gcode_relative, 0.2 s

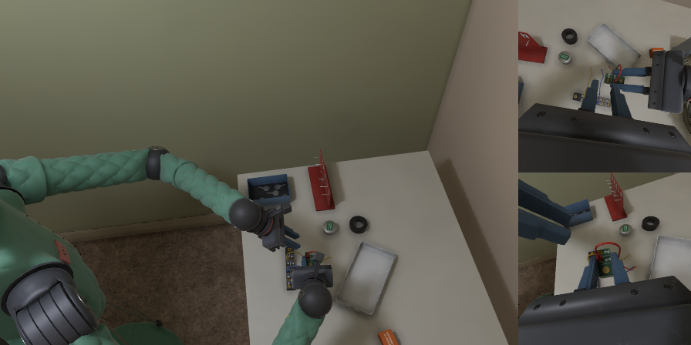R 683 -392 159, 53 63 -56, 76 -64 1, 24. L 674 -340 222, 48 -39 -79, -64 -77 0, 23. Camera 243 -839 1426, 34 50 -79, 75 -65 -9

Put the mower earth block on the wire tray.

T1 G91 G1 X9.6 Y-5.8 Z-0.1 A0.0 B0.0 C2.5 S0.0
T2 G91 G1 X2.9 Y15.2 Z7.9 A-0.1 B0.1 C0.0 S53.0
